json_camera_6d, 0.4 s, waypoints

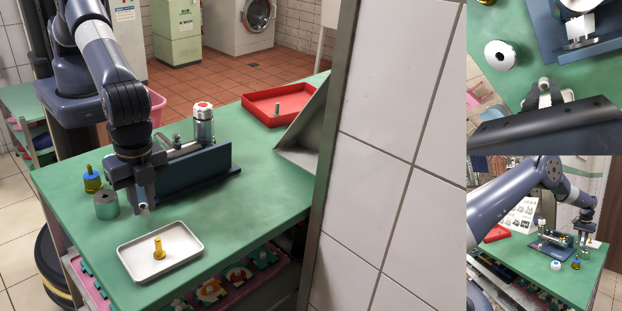R -181 99 781, 0 84 54, 81 -31 49, 22. Base. Camera 552, 1 -84 -54
{"arm": {"position": [-0.181, 0.099, 0.781], "rotation": [-0.583, -0.439, 0.684, 0.813, -0.313, 0.491], "gripper": 0.022}, "base": [0.000, 0.000, 0.000]}

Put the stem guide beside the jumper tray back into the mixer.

{"arm": {"position": [-0.188, -0.055, 0.790], "rotation": [-0.583, -0.439, 0.684, 0.813, -0.313, 0.491], "gripper": 0.000}, "base": [0.000, 0.000, 0.000]}
